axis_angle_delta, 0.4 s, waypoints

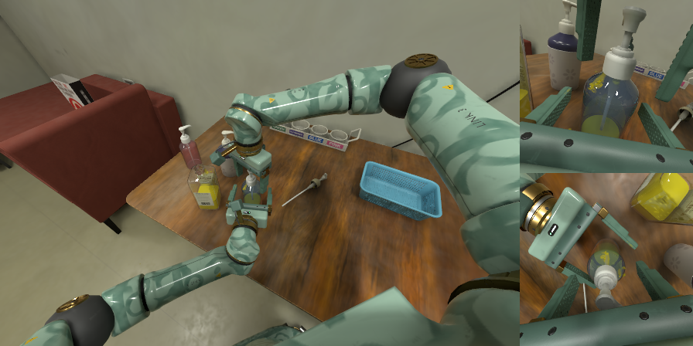R 508 -124 133, -1 -1 -100, 89 47 -1, 86. L 515 -128 72, 89 -43 -14, -44 -90 -1, 100. Base. Head -20 48. Camera 167 -27 557, 63 -23 -74, -34 -94 0

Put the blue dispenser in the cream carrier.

right position: 0.1 0.0 0.0; rotation: -0.50 -0.46 0.73 9.0
left position: -5.0 3.1 1.1; rotation: 0.25 -0.50 0.83 1.2
base: 0.0 0.0 0.0
head: 0.2 0.0
